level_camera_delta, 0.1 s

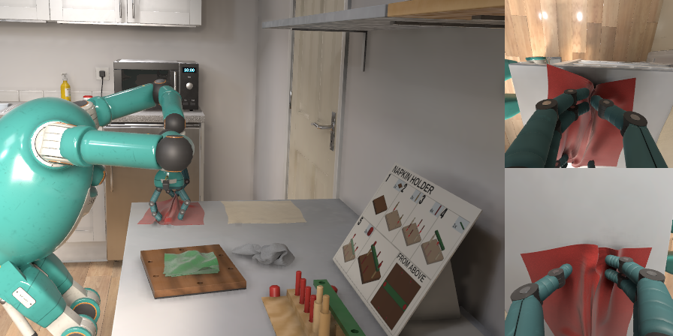R -242 537 1690, 1 100 1, -100 1 -6, 47, tips 0 -33 146, 12 32 147, -12 31 147. L -253 512 1877, -1 100 0, 99 1 15, 0, tips 0 11 145, 12 -7 146, -12 -5 147. Base. Camera 559, 1 22 98, 100 -3 0

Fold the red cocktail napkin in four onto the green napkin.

R500504500500500500501t500500500i500500500m500500500 Lt500488495i500509496m500510496 B500500500
